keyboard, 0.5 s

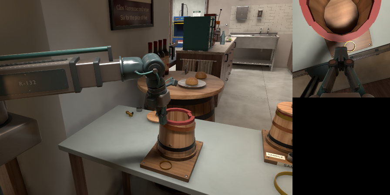R 56 360 689, 17 97 19, 74 0 -67, 0. Base. Camera 557, -1 36 93, 100 2 0

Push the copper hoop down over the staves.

> f3 w7 e4
